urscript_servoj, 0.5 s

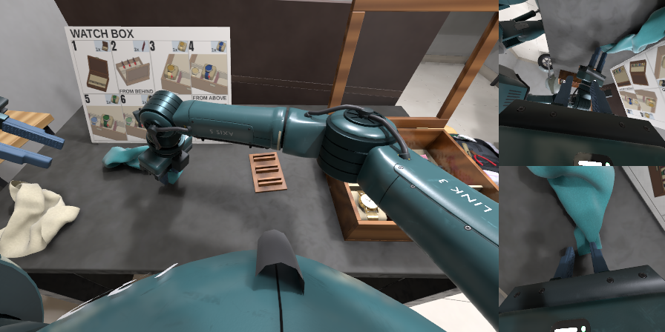R joints 80 -18 -90 64 -105 72 16, 417 239 25, 12 28 -95, 92 -38 1, 30. L joints 131 107 -115 112 -48 88 115, 321 363 188, 16 -75 -64, 98 21 1, 34. Torso joints 259. Base. Head 6 49. Camera 107 8 434, 66 7 -75, 10 -100 0
servoj([1.3945, -0.3155, -1.5702, 1.1256, -1.8358, 1.2530, 0.2782]) # right
rq_move(186) # right
servoj([2.2885, 1.8627, -1.9987, 1.9462, -0.8446, 1.5400, 2.0126]) # left
rq_move(177) # left
set_torso([0.259])
set_base([0.000, 0.000, 0.0000])
set_head([0.0997, 0.8513])

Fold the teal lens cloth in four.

servoj([1.3858, -0.3169, -1.5780, 1.1234, -1.8420, 1.2450, 0.2798]) # right
set_base([0.000, 0.000, 0.0001])
set_head([0.1010, 0.8511])
